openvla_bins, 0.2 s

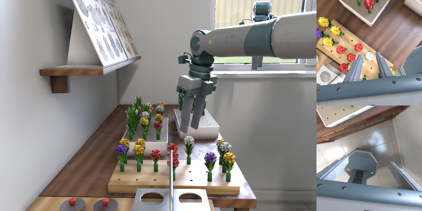R 478 -191 1225, 1 97 23, 50 -20 84, 128. L 99 66 800, -13 92 37, 73 -17 66, 41. Base. Camera 401, -1 -97 -23

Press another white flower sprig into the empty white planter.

128 128 128 128 128 128 255 128 130 127 128 128 128 82 128 128 128
